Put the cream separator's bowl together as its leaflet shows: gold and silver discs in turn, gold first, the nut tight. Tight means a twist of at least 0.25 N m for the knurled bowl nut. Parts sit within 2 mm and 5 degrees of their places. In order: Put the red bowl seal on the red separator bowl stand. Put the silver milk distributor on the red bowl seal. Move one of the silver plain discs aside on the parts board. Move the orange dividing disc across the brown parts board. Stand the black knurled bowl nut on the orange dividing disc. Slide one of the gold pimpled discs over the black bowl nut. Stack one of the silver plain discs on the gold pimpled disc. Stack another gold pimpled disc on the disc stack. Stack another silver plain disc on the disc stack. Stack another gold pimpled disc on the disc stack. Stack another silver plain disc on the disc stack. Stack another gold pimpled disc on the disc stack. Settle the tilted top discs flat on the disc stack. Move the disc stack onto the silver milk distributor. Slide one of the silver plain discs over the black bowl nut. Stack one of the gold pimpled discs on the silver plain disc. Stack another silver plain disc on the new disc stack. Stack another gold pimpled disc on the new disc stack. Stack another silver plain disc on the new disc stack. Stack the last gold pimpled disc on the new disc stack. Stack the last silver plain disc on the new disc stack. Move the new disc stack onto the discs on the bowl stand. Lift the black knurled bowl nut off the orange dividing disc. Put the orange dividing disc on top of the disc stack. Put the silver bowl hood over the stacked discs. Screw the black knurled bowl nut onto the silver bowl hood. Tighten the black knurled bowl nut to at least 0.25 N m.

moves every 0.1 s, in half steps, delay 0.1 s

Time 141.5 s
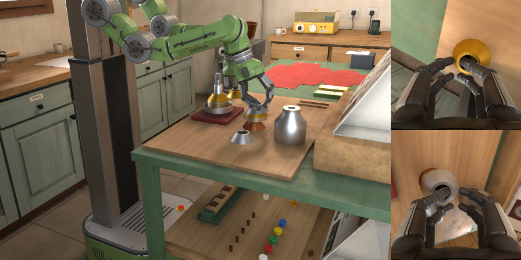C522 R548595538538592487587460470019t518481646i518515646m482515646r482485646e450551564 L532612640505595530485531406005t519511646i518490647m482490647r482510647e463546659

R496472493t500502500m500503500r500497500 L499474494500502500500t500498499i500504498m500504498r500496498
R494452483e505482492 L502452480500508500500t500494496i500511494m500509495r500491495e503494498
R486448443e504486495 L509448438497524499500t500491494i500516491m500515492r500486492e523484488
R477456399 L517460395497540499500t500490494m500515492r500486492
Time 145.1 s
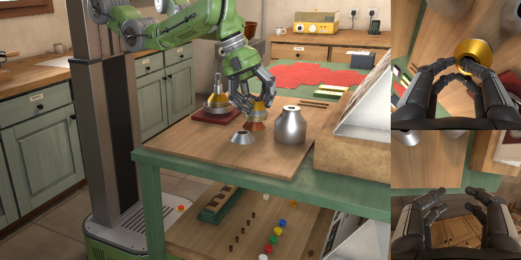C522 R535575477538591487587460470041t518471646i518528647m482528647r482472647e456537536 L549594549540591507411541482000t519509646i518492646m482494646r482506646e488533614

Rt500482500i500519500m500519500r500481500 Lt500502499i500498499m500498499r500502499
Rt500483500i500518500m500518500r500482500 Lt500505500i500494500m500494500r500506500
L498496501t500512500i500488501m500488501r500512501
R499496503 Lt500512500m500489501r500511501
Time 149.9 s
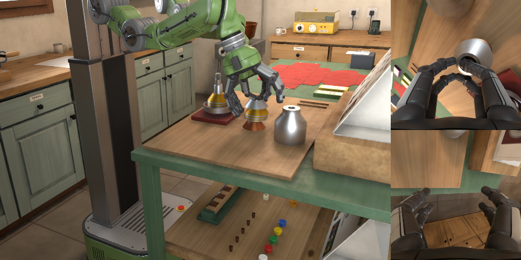C522 R535574477538591487587460470097t518443646i518557647m482556647r482444647e456537536 L548593549540591508410540483000t519508646i518493646m482495646r482506645e488532614

hold
hold
L501498502t500494498i500507497m500508497r500493497
L503498501t500499500i500501500m500501500r500499500
Lt500501500i500499500m500499500r500501500
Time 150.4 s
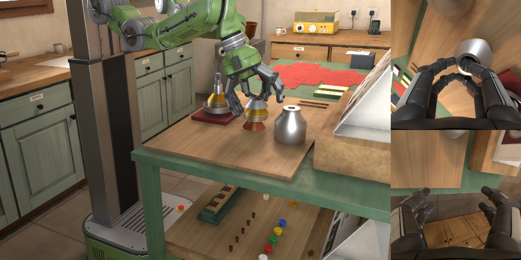C522 R535574477538591487587460470097t518443646i518557647m482556647r482444647e456537536 L549593549540591508410540482000t519508646i518493646m482494646r482506646e489532613

Lt500501500i500498500m500498500r500501500
Lt500502499i500498499m500498499r500502499
Lt500502499i500498499m500498499r500502499
Lt500509499i500491500m500490500r500509500
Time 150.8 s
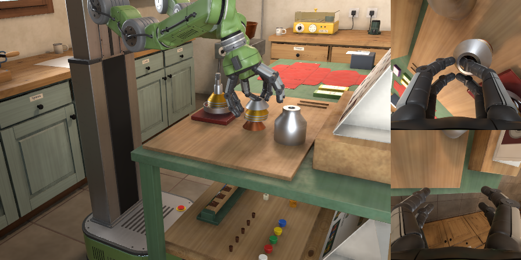C522 R535574477538591487587460470097t518443646i518557647m482556647r482444647e456537536 L549593549540591508410540482004t519511647i518491646m482492646r482508646e489532613

L499496503t500513500i500489501m500488501r500512501
L499494503m500489501
R500498507498498501500 L500492504t500503501
R502504529494486506500 L501476506t500499500r500503500
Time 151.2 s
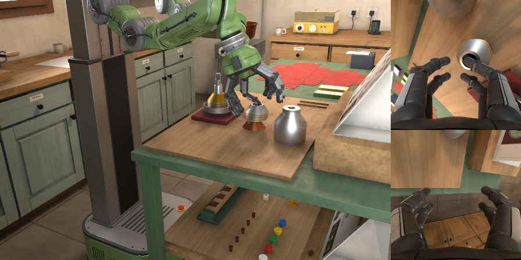C522 R535574477538592487587460471097t518443646i518557647m482556647r482444647e456537536 L549592549540591508410540482026t519523646i518481646m482481647r482519646e489532613

R506512560491468512500 L508456514i500499500
R513520596485446521500 L532450537r500501500
R517524622482430528500 L559456565
R519528637484420531500 L579466585
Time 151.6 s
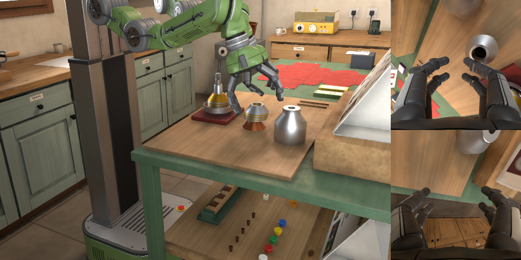C522 R537578491531594489595468499098t518443646i518557647m482556647r482444647e457538541 L553585553540591508410540482026t519521646i518479646m482479647r482521646e490530615

R518530639488418531500 L587472590
R518532639492416529500 L587478590
R519532637494416528500 L587476587
R518530635498416527500 L584476586
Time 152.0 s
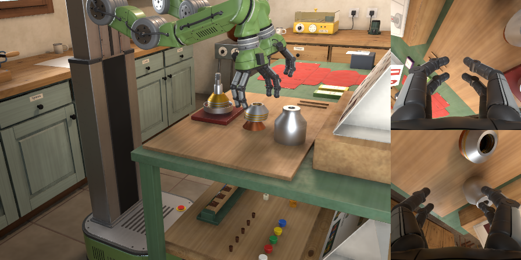C522 R541584519516599495583490555098t518443646i518557647m482556647r482444647e460538551 L571579571539592507410540482026t519521646i518479646m482479647r482521646e495530623

R516530629501420525500 L578478581
R511534597504438518500 L562482565
R506532562504462510500 L541486547
R501520528502482503500 L519492523
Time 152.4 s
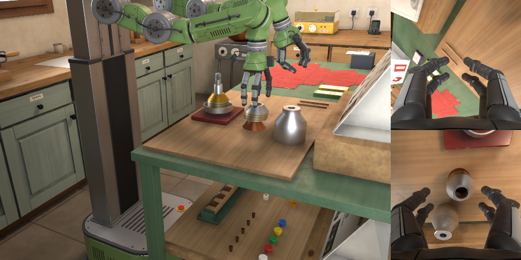C522 R544591542501600499547500588098t518443646i518557647m482556647r482444647e467535559 L587575586539592508410540482026t519521646i518479646m482479647r482521646e501528629

hold
hold
hold
hold
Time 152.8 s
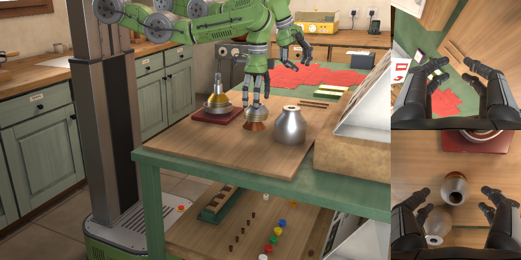C522 R544593544500600500542500591098t518443646i518557647m482556647r482444647e468535561 L588575588540592508410540482026t519521646i518479646m482479647r482521646e503528630

hold
hold
hold
R497500499
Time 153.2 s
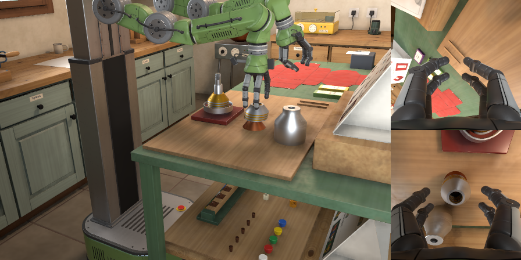C522 R544593544500600500543500590098t518443646i518557647m482556647r482444647e468535560 L588575588540592508410540482026t519521646i518479646m482479647r482521646e503528629

R496500498 L496498498
hold
hold
hold
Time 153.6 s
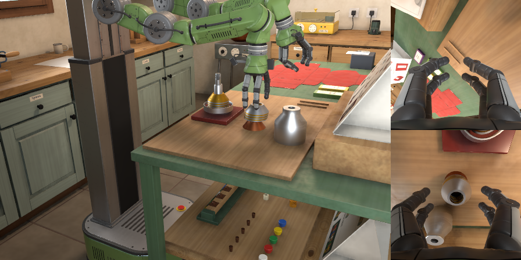C522 R544593544501600500543500590098t518443646i518557647m482556647r482444647e468536560 L588575587540591508410540482026t519521646i518479646m482479647r482521646e503528629

R500528500t500505500i500498500m500498500r500502500 L501486509491496501500
R503560501t500510500i500492500m500492500r500508500 L505474516480490505500
R501578502t500513500i500489500m500488500r500511500 L511472526466480509500
R501570502500500500500t500509500i500489500m500488500r500512500 L516482533459476514500
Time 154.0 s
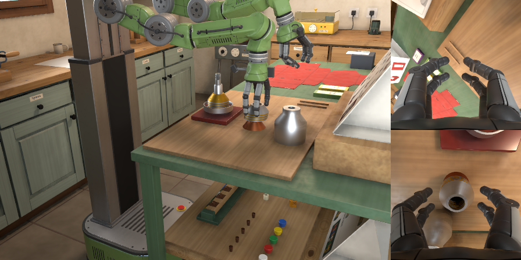C522 R544601544500600500543500590087t518450646i518553647m482552647r482448647e468537560 L589572589537593501410536474026t519521646i518479646m482479647r482521646e503528631

R498550501t500505500i500489500m500488500r500512500 L513488532464478513500
R498526501t500503500i500488500m500488500r500512500 L509492522473484510500
R497510499t500504500i500488500m500488500r500512500 L503496512484492505500
Rt500506500i500494500m500495500r500505500
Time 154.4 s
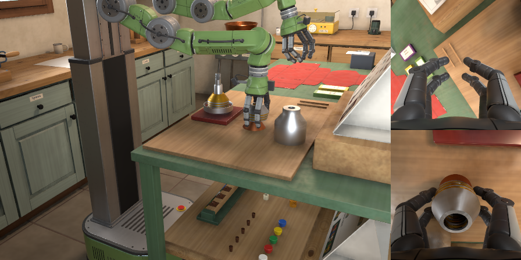C522 R545610544500600500543500590065t518458646i518539647m482538647r482462647e469539560 L592570594530594484413521455026t519521646i518479646m482479647r482521646e505529637

Rt500510500i500495500m500495500r500505500
R497500499t500501500i500497499m500497499r500503499
Rt500500499i500494499m500495499r500505499
R498498501t500502500i500491499m500492499r500507499
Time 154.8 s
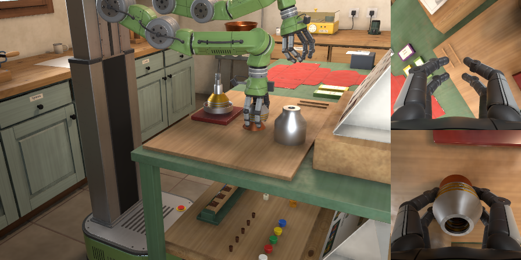C522 R544611544500600500543500590055t518463647i518533647m482532646r482468646e469539560 L592570594530594483413520455026t519521646i518479646m482479647r482521646e505529638

Rt500504500i500494500m500494500
Rm500496500
Rt500503500
hold
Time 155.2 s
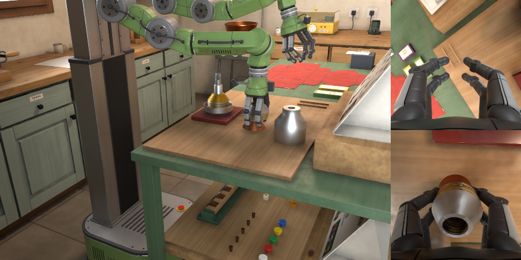C522 R545611544500600500543500590050t518464647i518530647m482528646r482472646e469540560 L592570594530594483413520455026t519521646i518479646m482479647r482521646e505529638

R497494499i500497499
R497492499
R498488501
R498484501
R498478501
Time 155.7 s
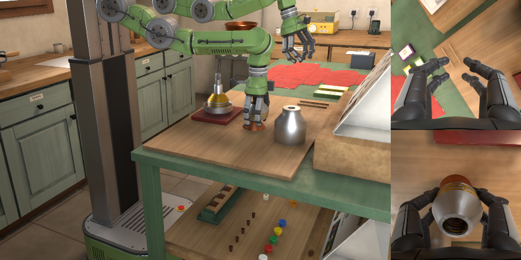C522 R544610544500600500543500590049t518464647i518529646m482528646r482472646e469539560 L592570594530594483413520455026t519521646i518479646m482479647r482521646e505529638

R497474499
R497470499
R497462502
R490448511
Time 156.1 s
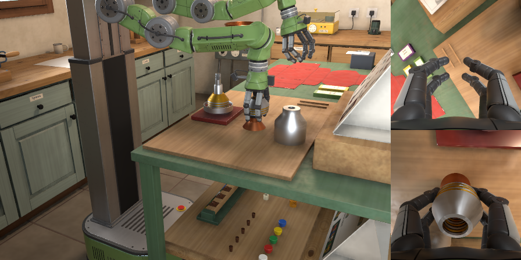C522 R545605544500600500543500590049t518464647i518529646m482528646r482472646e469539560 L592570594530594483413520455026t519521646i518479646m482479647r482521646e505529638

R480434524
R458424550
R439422573
R432424584
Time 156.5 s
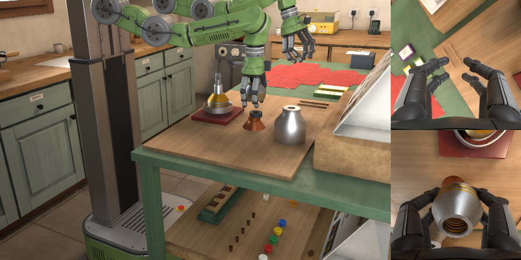C522 R541593549501600500543500590049t518465647i518529646m482528646r482472646e464538563 L592570594530594483413520455026t519521646i518479646m482479647r482521646e505529638

R436430580
R451444561
R467462542
R483482522
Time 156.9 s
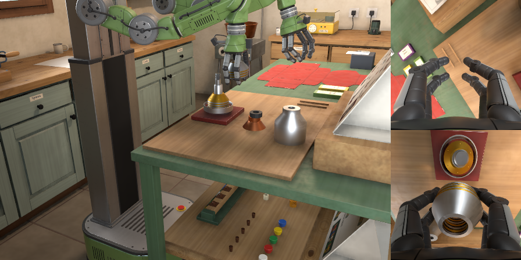C522 R529579564502600499543500590049t518465647i518529646m482528646r482472646e454537569 L592570594530594483413520455026t519521646i518479646m482479647r482521646e505529638

hold
L497498499
hold
hold
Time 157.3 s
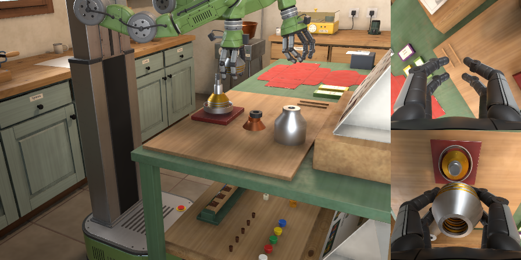C522 R527577567500600500543500590049t518465647i518529646m482528646r482472646e453536570 L592570594530594483413520455026t519521646i518479646m482479647r482521646e505529638

hold
hold
hold
R481500507498500501500
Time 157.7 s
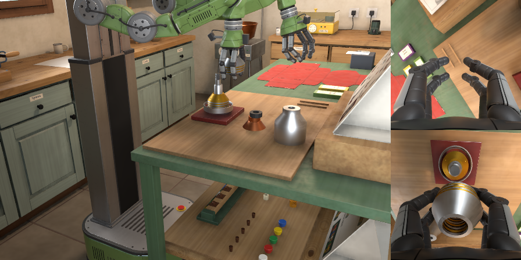C522 R527577567500600500543500590049t518465647i518529646m482528646r482472646e453536570 L592570594530594483413520455026t519521646i518479646m482479647r482521646e505529638

R462502514496500505500
R443508522494500506500
R438514525493500507500
R452534521
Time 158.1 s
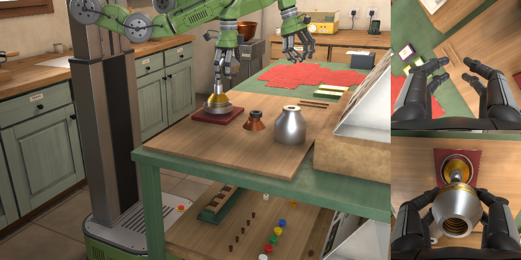C522 R521578569498600498543503590049t518465647i518529646m482528646r482472646e448536571 L592570594530594483413520455026t519521646i518479646m482479647r482521646e505529638

R476550510498500504500
R492558503
R497554499
R497540499
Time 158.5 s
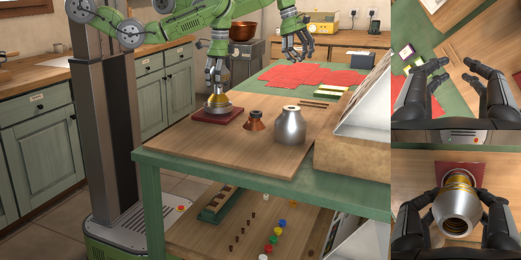C522 R514587572495600495542507590049t518465647i518529646m482528646r482472646e442542572 L592570594530594483413520455026t519521646i518479646m482479647r482521646e506529638

R497526499
hold
hold
R498498501
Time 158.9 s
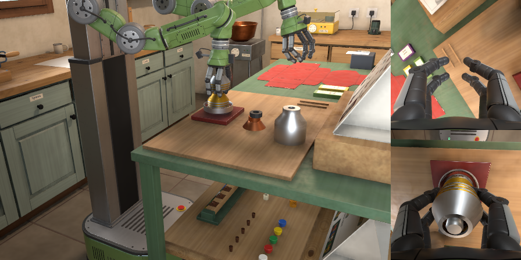C522 R514594572495600495542507590049t518465647i518529646m482528646r482472646e441545572 L592570594530594483413520455026t519521646i518479646m482479647r482521646e505529638

hold
hold
hold
hold
